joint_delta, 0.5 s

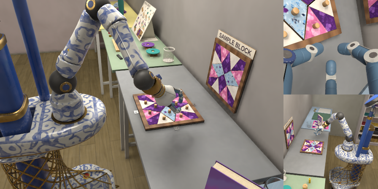R joints -14 27 -60 124 89 59 -62, 522 -158 135, 67 24 -70, 62 -70 36, 27, tips 0 -21 147, 18 11 147, -18 11 147. Torso joints 499. Base. Camera 166 -861 685, 23 81 -55, 97 -26 2

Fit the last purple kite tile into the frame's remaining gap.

done
